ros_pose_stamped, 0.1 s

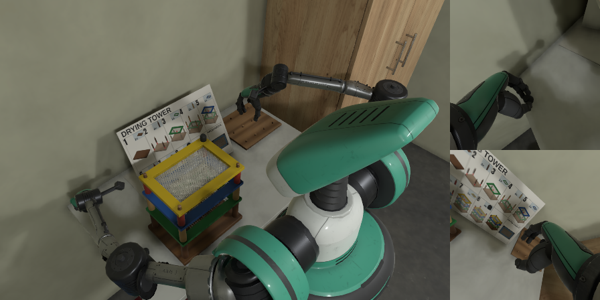R 510 -303 265, -4 1 -100, 100 2 -4, 46, tips 15 16 125, 24 77 125, 6 77 125, -10 41 66, -22 39 60. L 685 275 53, 1 1 -100, -99 15 -1, 13, tips 15 -33 124, 24 -61 125, 6 -61 125, -10 -40 60, -21 -40 54. Base. Camera -162 498 1139, 49 -50 -71, -70 -71 2
right_pose: {position: {x: 0.5099, y: -0.3028, z: 0.2652}, orientation: {x: -0.700, y: -0.714, z: 0.012, w: 0.018}}
right_gripper: {position: 0.0455}
right_thumb: {thumb_x: 0.0150, thumb_y: 0.0164, thumb_z: 0.1246}
right_index: {index_x: 0.0238, index_y: 0.0770, index_z: 0.1252}
right_middle: {middle_x: 0.0057, middle_y: 0.0768, middle_z: 0.1248}
right_ring: {ring_x: -0.0096, ring_y: 0.0406, ring_z: 0.0662}
right_little: {little_x: -0.0215, little_y: 0.0394, little_z: 0.0596}
left_pose: {position: {x: 0.6848, y: 0.2752, z: 0.0527}, orientation: {x: -0.653, y: 0.758, z: 0.002, w: 0.007}}
left_gripper: {position: 0.0135}
left_thumb: {thumb_x: 0.0149, thumb_y: -0.0328, thumb_z: 0.1238}
left_index: {index_x: 0.0237, index_y: -0.0615, index_z: 0.1252}
left_middle: {middle_x: 0.0059, middle_y: -0.0611, middle_z: 0.1248}
left_ring: {ring_x: -0.0097, ring_y: -0.0398, ring_z: 0.0595}
left_little: {little_x: -0.0212, little_y: -0.0398, little_z: 0.0541}
base: {forward: 0.0000, left: 0.0000, turn_left: 0.000}

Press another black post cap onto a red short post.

right_pose: {position: {x: 0.5095, y: -0.3028, z: 0.2652}, orientation: {x: -0.700, y: -0.714, z: 0.012, w: 0.018}}
right_gripper: {position: 0.0458}
right_thumb: {thumb_x: 0.0150, thumb_y: 0.0157, thumb_z: 0.1239}
right_index: {index_x: 0.0238, index_y: 0.0772, index_z: 0.1252}
right_middle: {middle_x: 0.0057, middle_y: 0.0768, middle_z: 0.1247}
right_ring: {ring_x: -0.0096, ring_y: 0.0406, ring_z: 0.0663}
right_little: {little_x: -0.0215, little_y: 0.0387, little_z: 0.0594}
left_pose: {position: {x: 0.6695, y: 0.2642, z: 0.1017}, orientation: {x: -0.635, y: 0.772, z: 0.000, w: 0.006}}
left_gripper: {position: 0.0000}
left_thumb: {thumb_x: 0.0164, thumb_y: -0.0451, thumb_z: 0.1199}
left_index: {index_x: 0.0224, index_y: -0.0549, index_z: 0.1232}
left_middle: {middle_x: 0.0056, middle_y: -0.0555, middle_z: 0.1221}
left_ring: {ring_x: -0.0098, ring_y: -0.0404, ring_z: 0.0578}
left_little: {little_x: -0.0212, little_y: -0.0407, little_z: 0.0524}
base: {forward: -0.0001, left: 0.0000, turn_left: 0.000}
